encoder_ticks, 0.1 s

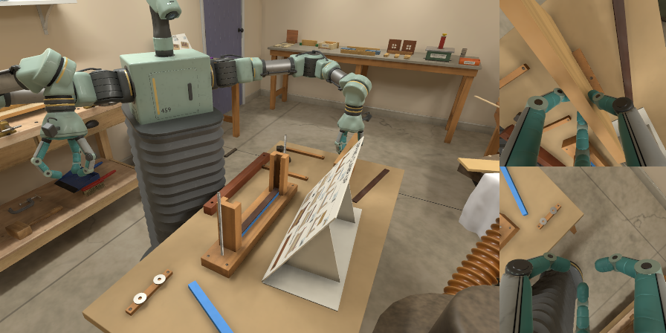R joints 117 72 -94 131 -129 121 -28, 396 -357 268, 29 -11 -95, -69 -71 -12, 40, tips 0 -28 132, 24 14 133, -24 14 133. L joints 103 79 -109 92 -119 101 11, 417 541 116, 0 0 -100, 87 50 0, 26, tips 0 17 149, 19 -12 147, -19 -12 147. Torso joints 385. Base. Camera 1142 -307 651, -75 43 -50, 50 87 0
3378,2868,981,3540,583,3424,1727,40,0,-28,132,24,14,133,-24,14,133,3219,2948,813,3097,690,3199,2175,26,0,17,149,19,-12,147,-19,-12,147,385,0,0,2048

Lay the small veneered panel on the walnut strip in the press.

3379,2869,982,3541,584,3425,1725,40,0,-28,132,24,14,133,-24,14,132,3291,2947,778,3099,683,3246,2153,10,0,0,141,11,2,142,-11,2,142,385,0,0,2048
